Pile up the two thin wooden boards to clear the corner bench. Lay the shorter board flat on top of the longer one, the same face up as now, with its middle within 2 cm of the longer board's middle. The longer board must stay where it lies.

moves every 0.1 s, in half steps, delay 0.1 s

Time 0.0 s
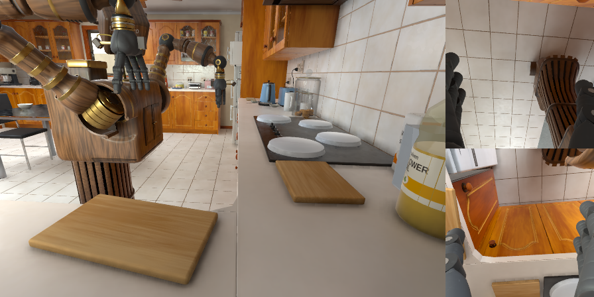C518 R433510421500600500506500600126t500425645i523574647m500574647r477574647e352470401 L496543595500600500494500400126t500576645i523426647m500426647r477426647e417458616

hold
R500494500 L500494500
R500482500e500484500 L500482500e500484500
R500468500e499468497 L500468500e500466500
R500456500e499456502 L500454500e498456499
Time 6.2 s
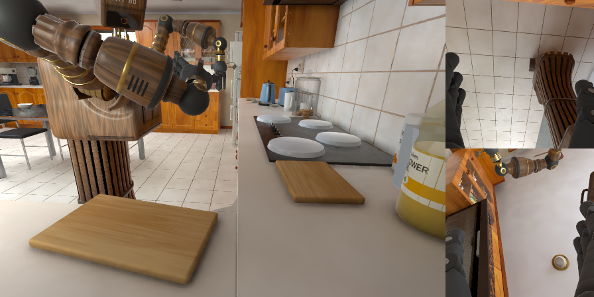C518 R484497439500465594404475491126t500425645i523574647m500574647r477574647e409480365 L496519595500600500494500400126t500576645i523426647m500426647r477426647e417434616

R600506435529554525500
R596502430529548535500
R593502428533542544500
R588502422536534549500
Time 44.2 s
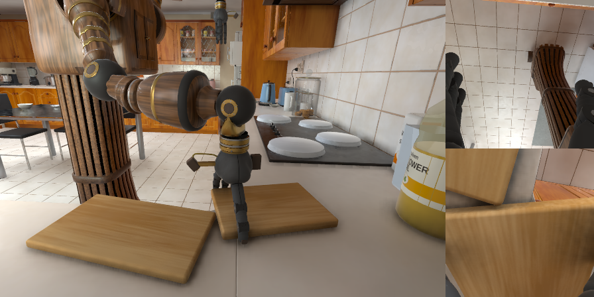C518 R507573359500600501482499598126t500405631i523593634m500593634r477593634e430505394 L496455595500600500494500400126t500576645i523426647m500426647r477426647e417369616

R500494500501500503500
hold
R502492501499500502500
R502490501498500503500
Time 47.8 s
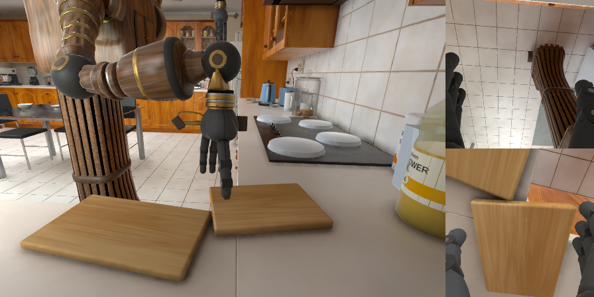C518 R499553361500599487477512596126t500427644i523571646m500571646r477571646e417504386 L496455595500600500494500400126t500576645i523426647m500426647r477426647e417369616

R479496534474488482500t500503500i500487500m500488500r500487500
R479498534474488482500t500509500i500488500m500488500r500488500
R482498534474488482500t500512500i500488500m500488500r500488500
R482498534474488482500t500511500i500487500m500488500r500487500
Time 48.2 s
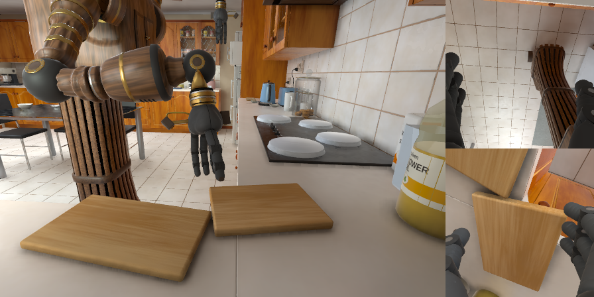C518 R495552368516593468472536589104t500433645i523555646m500555647r477555646e402506385 L496455595500600500494500400126t500576645i523426647m500426647r477426647e417369616

R480498532474488482500t500510500i500488500m500488500r500487500
R480498532473488483500t500510500i500488500m500488500r500488500
R480500532473486483500t500510500i500489500m500488500r500489500
R480502532472486481500t500511500i500495500m500495500r500495500
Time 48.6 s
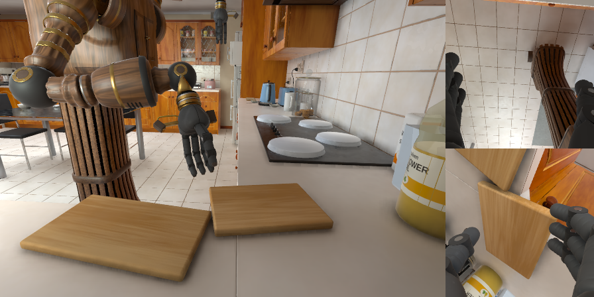C518 R491552375531582452470557577078t500444645i523540646m500540647r477540646e390510389 L496455595500600500494500400126t500576645i523426647m500426647r477426647e417369616

R478504531472488481500t500512500i500496500m500496500r500496500
R478508531474488482500t500512500
R481512531472488481500t500511500i500498500m500498500
R482514529472488481500t500500499
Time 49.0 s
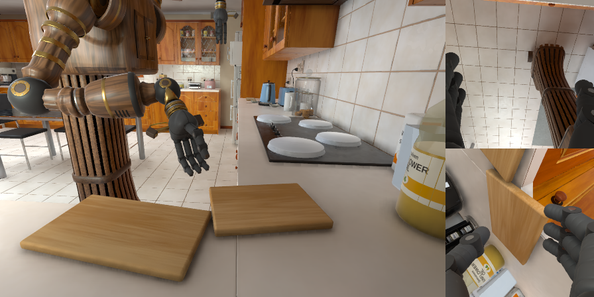C518 R487553382547565441472575560061t500457645i523535647m500535647r477535646e377516401 L496455595500600500494500400126t500576645i523426647m500426647r477426647e417369616

R483520525471488482500t500507499i500494499m500494499r500495499
R484526520471488482500t500503500i500499500m500499500r500499500
R488532514472488481500t500507500i500497500m500497500r500497500
R492536509472488481500t500515497i500494499m500494499r500494499
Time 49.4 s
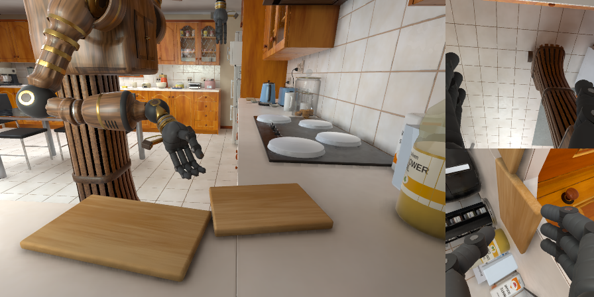C518 R484557387560545434479589541052t500462645i523532646m500532646r477532646e365522418 L496455595500600500494500400126t500576645i523426647m500426647r477426647e417369616

R497538505472488481500t500501500i500502500m500502500r500502500
R497538501471488482500
R498536499473488483500t500495501
R500534500475488483500
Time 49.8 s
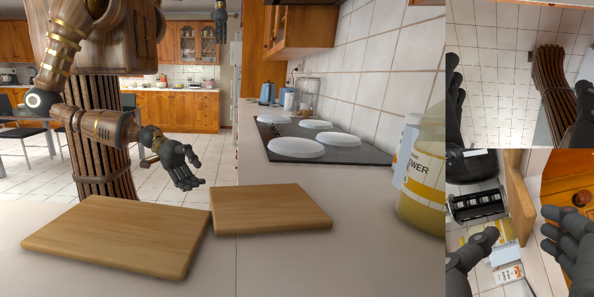C518 R484565388571521432489597519049t500466645i523533646m500533646r477533646e361524428 L496455595500600500494500400126t500576645i523426647m500426647r477426647e417369616

R501532498475488483500
R503528495477488484500
R510518492485492490500
R515508489493496495500
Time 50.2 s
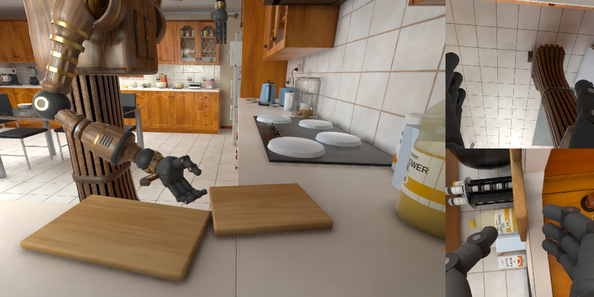C518 R484571387577502437499600502051t500465645i523534646m500534646r477534646e365526431 L496455595500600500494500400126t500576645i523426647m500426647r477426647e417369616

R512502489
hold
R500498500
hold
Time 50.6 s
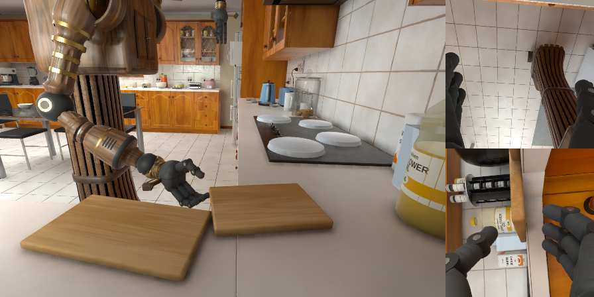C518 R486572385578500438501600500051t500465645i523534646m500534646r477534646e369527430 L496455595500600500494500400126t500576645i523426647m500426647r477426647e417369616

R500498500t500502500i500498500m500498500r500498500
R506500495t500505500i500495500m500495500r500495500
R515500489
R528498478t500505500i500495500m500495500r500496500
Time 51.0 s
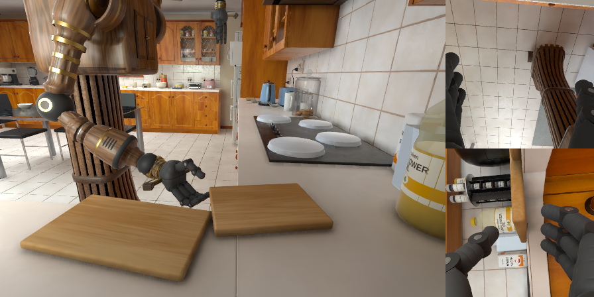C518 R487572385578500437501600500046t500467645i523531646m500531647r477531646e369527430 L496455595500600500494500400126t500576645i523426647m500426647r477426647e417369616

R539498468t500505500i500496500m500495500r500496500
R542500468t500505500i500496500m500495500r500496500
R534500472t500501500i500500501m500500501r500499500
R525500478t500505499i500498500m500498500r500498500
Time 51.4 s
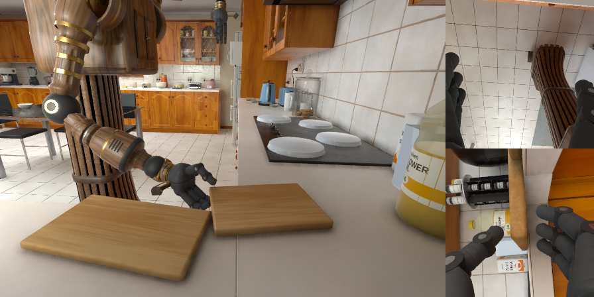C518 R495572379578500438501600500036t500472645i523527646m500526647r477527646e376528426 L496455595500600500494500400126t500576645i523426647m500426647r477426647e417369616

R519498484t500501500r500499500
R510498492t500504499i500497499m500497499
Rt500500501i500499500m500499500
R500500500t500503500i500498500m500498500r500499500
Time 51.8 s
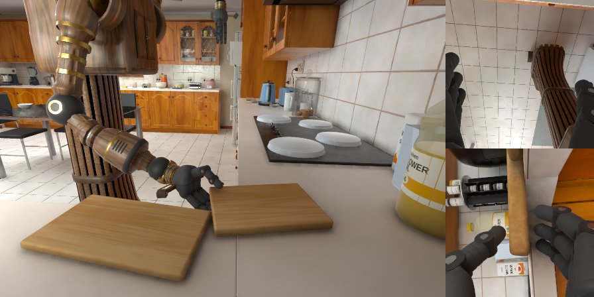C518 R499572376578500437501600500032t500475644i523525646m500524646r477526646e380528424 L496455595500600500494500400126t500576645i523426647m500426647r477426647e417369616

Rt500499500i500500501m500501500
Rt500502500i500498500m500498500r500498500
Rt500504500i500495500m500495500r500496500
Rm500495500
Rt500504500i500495500m500495500r500496500
Rt500504500i500495500m500495500r500496500
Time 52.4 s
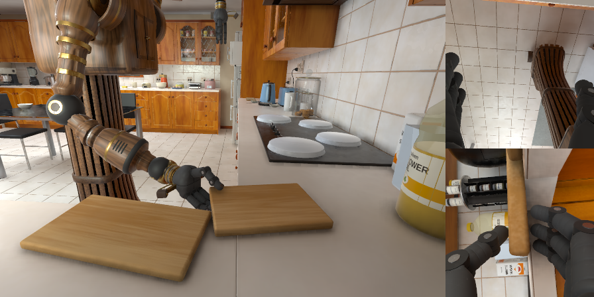C518 R499572376578500437501600500024t500479645i523520646m500520646r477522646e380528424 L496455595500600500494500400126t500576645i523426647m500426647r477426647e417369616

Rt500504500i500495500m500495500r500496500
Rt500504500i500495500m500495500r500496500
Rt500499500i500499500m500500499r500496500
Rm500501500r500496501
Rr500496501
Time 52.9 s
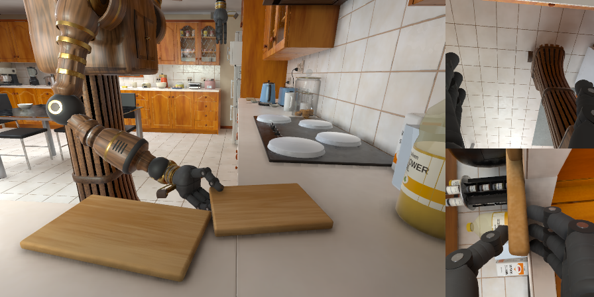C518 R499572376578500437501600500018t500481645i523516647m500517647r477517646e380528424 L496455595500600500494500400126t500576645i523426647m500426647r477426647e417369616

Rt500511496i500494498m500494498r500496498
Rt500523490i500487495m500487495r500490495
Rt500532482i500481492m500481492r500484492
R499496502r500483493
R499492502t500530483
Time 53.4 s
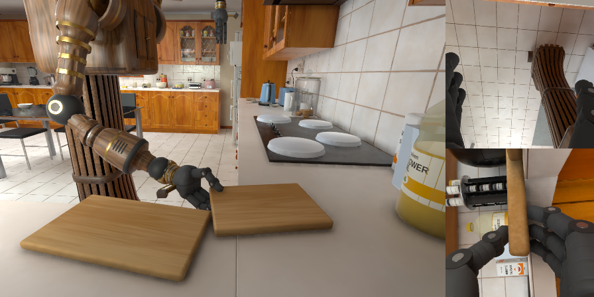C518 R499572376578500437501600500014t500484644i523515646m500515646r477516646e380528424 L496455595500600500494500400126t500576645i523426647m500426647r477426647e417369616

R499484502497500501500i500481492
R498476499496500499500t500529484
R498472499
R499470502495500497500
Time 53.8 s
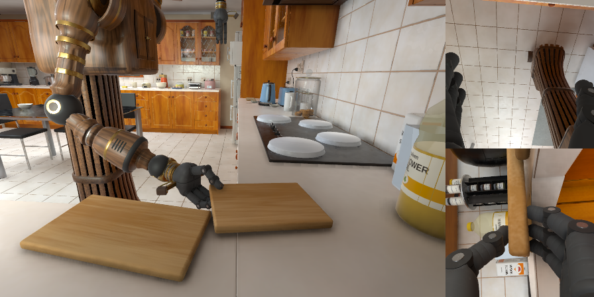C518 R499569376578500437500600499014t500484644i523515646m500515646r477516646e379528423 L496455595500600500494500400126t500576645i523426647m500426647r477426647e417369616

R499474502495500497500
R499482502
Rt500531483i500483494m500483494r500484494
R500494500497500498500
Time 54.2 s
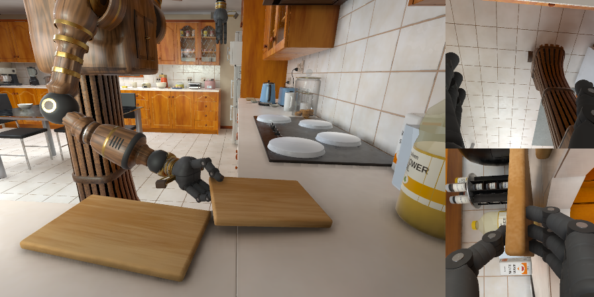C518 R499565376578498438500600497014t500483644i523514646m500515645r477515646e377527422 L496455595500600500494500400126t500576645i523426647m500426647r477426647e417369616

hold
R500496500498500496500
hold
hold
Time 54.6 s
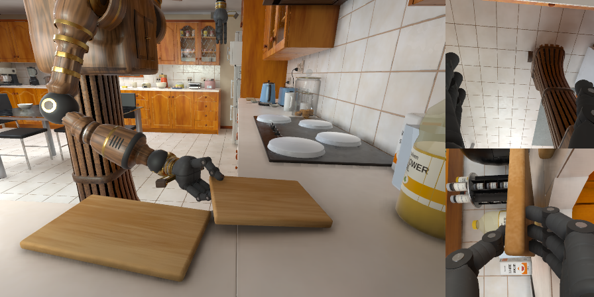C518 R499564376578497438500600496014t500483644i523514646m500514646r477515646e377527422 L496455595500600500494500400126t500576645i523426647m500426647r477426647e417369616

R494496501499502497500
R488498499499506497500
R480498501499512497500
R473496501499516497500
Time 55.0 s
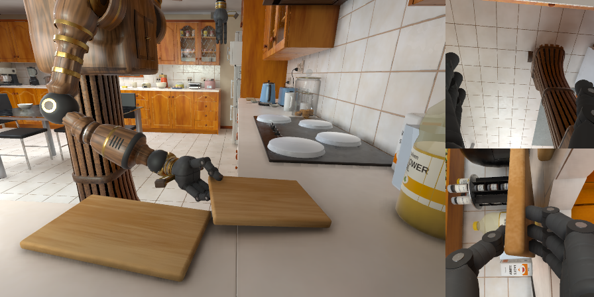C518 R498565375577497436501600497014t500483644i523514646m500514646r477515646e377527422 L496455595500600500494500400126t500576645i523426647m500426647r477426647e417369616

R466496501499520497500
R460496499498522499500
R458498498498524499500t500532482i500483493m500484494r500485495
R460496499498524496500
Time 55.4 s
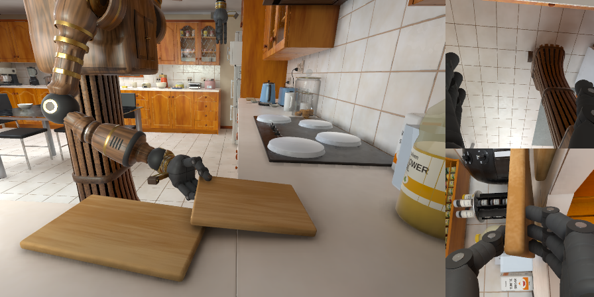C518 R491565375567498426500600497014t500483645i523514646m500514646r477515646e375528426 L496455595500600500494500400126t500576645i523426647m500426647r477426647e417369616

R460496499498524496500
R460498499499524497500
R460498499499524497500
R460498499498524499500
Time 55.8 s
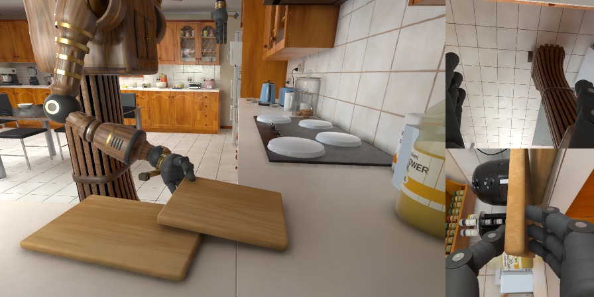C518 R481565374553498415500600497014t500483645i523514646m500514646r477515646e373528431 L496455595500600500494500400126t500576645i523426647m500426647r477426647e417369616

R465496498498522499500
R470498498499518497500
R478498500499514497500
R486498500498510499500
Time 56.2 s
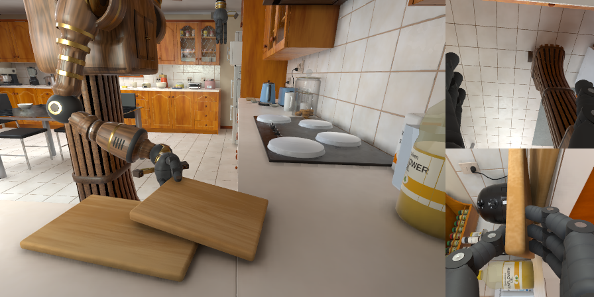C518 R474564374540498408499600497014t500483644i523514646m500514646r477515646e373529434 L496455595500600500494500400126t500576645i523426647m500426647r477426647e417369616

hold
hold
hold
R496498499498504499500
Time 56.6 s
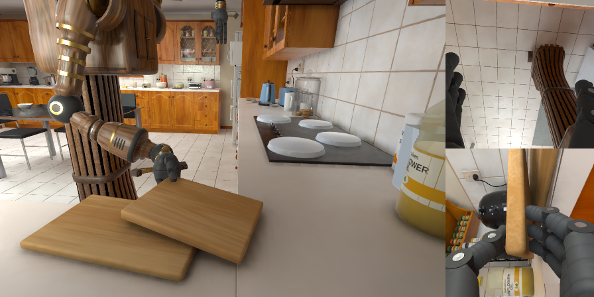C518 R472565374536498407499600497014t500483644i523514646m500515646r477516646e373529435 L496455595500600500494500400126t500576645i523426647m500426647r477426647e417369616

R488498499498508499500
R480498501499512497500
R471498500499516497500
R465500498498522499500
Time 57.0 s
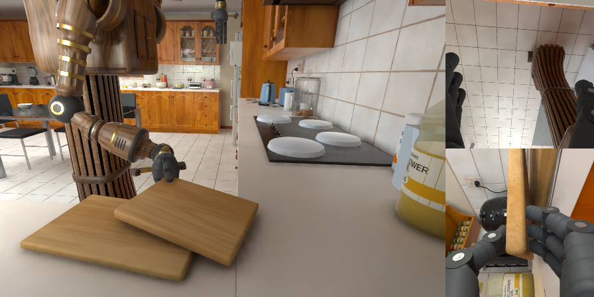C518 R469565374530497405499600497014t500483644i523514646m500515646r477516646e374529435 L496455595500600500494500400126t500576645i523426647m500426647r477426647e417369616

R461500497500526500500
R460498499501526498500
R460498499499524497500
R460500499498524499500
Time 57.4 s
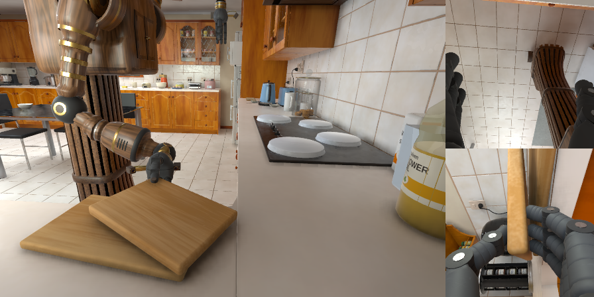C518 R460565373513498401499600498014t500484644i523515647m500515646r477516646e374530437 L496455595500600500494500400126t500576645i523426647m500426647r477426647e417369616

R462502498500524500500
R470502498500520500500
R477504499501514498500t500531481i500481491m500483493r500485494
R484506499501510498500
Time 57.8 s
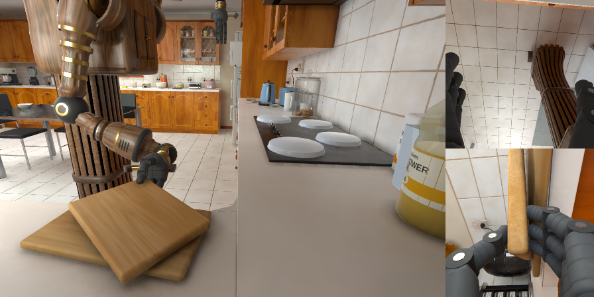C518 R452566373498499400499600499014t500484644i523515647m500515646r477516646e376530437 L496455595500600500494500400126t500576645i523426647m500426647r477426647e417369616

R487508498500508500500
R491510499501506498500
R496510499
R497506501
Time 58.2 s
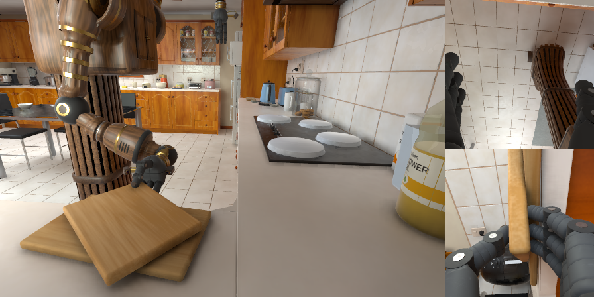C518 R450568372493500400501600500014t500484644i523515647m500516646r477516646e377530437 L496455595500600500494500400126t500576645i523426647m500426647r477426647e417369616

hold
R497506501502502501500
hold
Rt500524488i500485494m500487495r500489497
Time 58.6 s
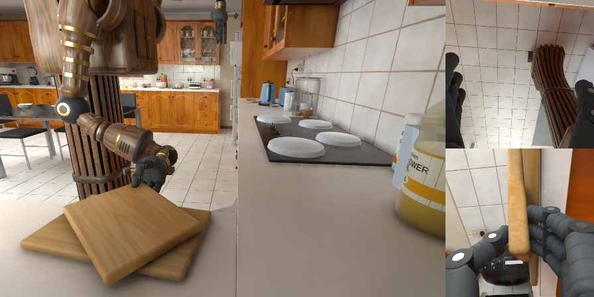C518 R450568372493500400501600500014t500484644i523515647m500515646r477515646e377530437 L496455595500600500494500400126t500576645i523426647m500426647r477426647e417369616

Rt500509497i500495498m500495499r500496499
Rt500499500i500501500m500501500r500501500
Rt500498500i500502500m500502500r500502500
R498504499t500498499i500504500m500504500r500504500
Rt500498499i500505500m500505500r500505500
Rt500488500i500513500m500512500r500512500
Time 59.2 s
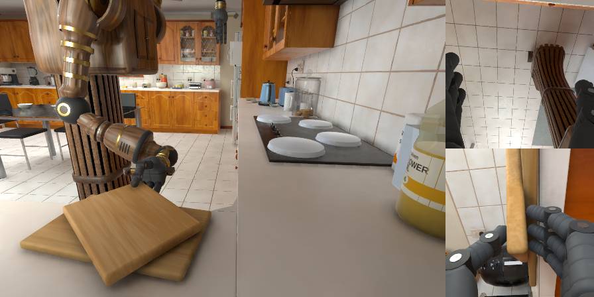C518 R450568373493500400500600500020t500479645i523517647m500517646r477517646e377530437 L496455595500600500494500400126t500576645i523426647m500426647r477426647e417369616

Rt500477500i500520500m500519500r500519500
Rt500471500i500525500m500525500r500525500
Rt500471500i500527500m500528500r500527500
Rt500472500i500527499m500528500r500526500
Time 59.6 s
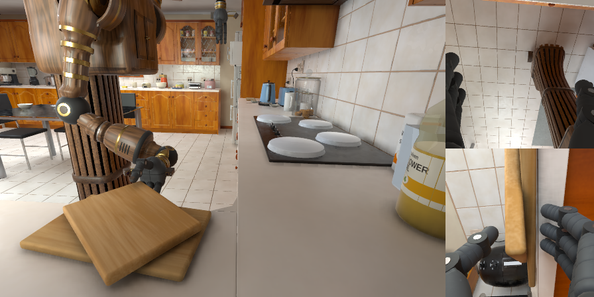C518 R449569372493500400500600500057t500461645i523536647m500535647r477536647e377530437 L496455595500600500494500400126t500576645i523426647m500426647r477426647e417369616

Rt500473500i500528499m500523500r500527500
Rt500479499i500521499m500517500r500521499
Rt500487499m500510500r500513499
Rm500508500
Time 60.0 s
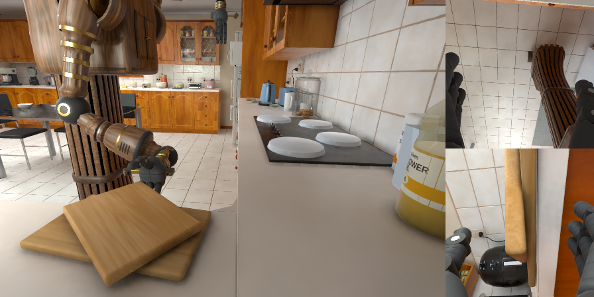C518 R449569372493500400500600500119t500430645i523570647m500567647r477569647e377530437 L496455595500600500494500400126t500576645i523426647m500426647r477426647e417369616

Rt500498500
hold
R492500504
R483500508503500499500
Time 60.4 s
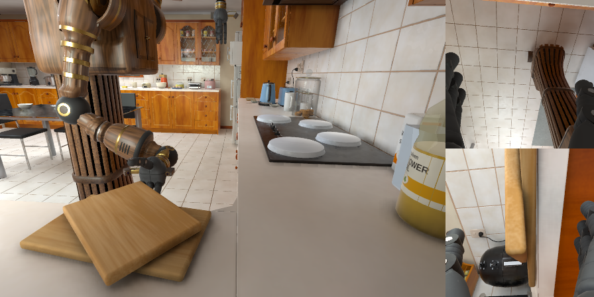C518 R450569372493500400500600500126t500424645i523574646m500575647r477574646e377530437 L496455595500600500494500400126t500576645i523426647m500426647r477426647e417369616

R469498510508500498500
R459498510516500499500
R450498509521498498500
R444498503526498498500
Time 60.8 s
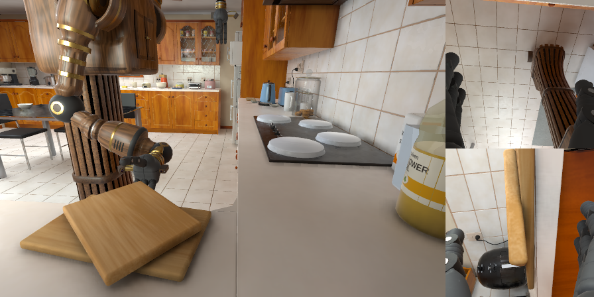C518 R443569374493507401501600507126t500424645i523574646m500575647r477574646e370529438 L496455595500600500494500400126t500576645i523426647m500426647r477426647e417369616

R442498499526500498500
R443500497526500498500
R443500497526500498500
R445502496526500498500
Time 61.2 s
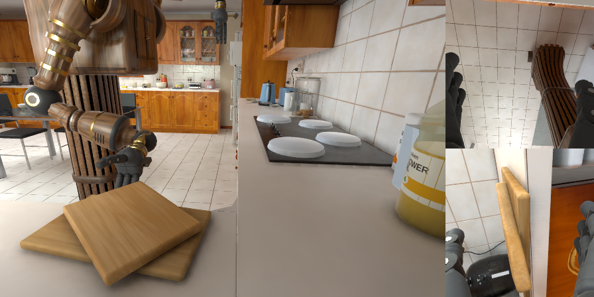C518 R431569375494526404502597526126t500424645i523574646m500575647r477574646e355522433 L496455595500600500494500400126t500576645i523426647m500426647r477426647e417369616

R445508491526500498500
R449516486524500500500
R461524483524502500500
R474530482523502499500
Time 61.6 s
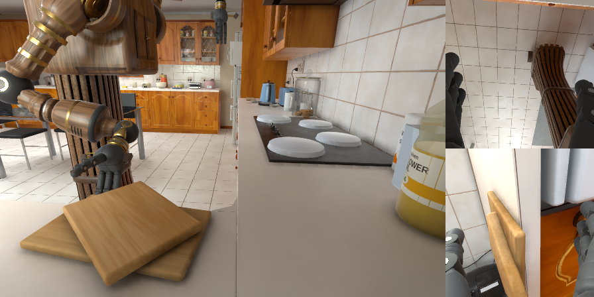C518 R419571373495544410503590544126t500424645i523574646m500575647r477574646e344511421 L496455595500600500494500400126t500576645i523426647m500426647r477426647e417369616

R485530483520500499500
R491526484514500500500
R496520488507500500500
R498516492
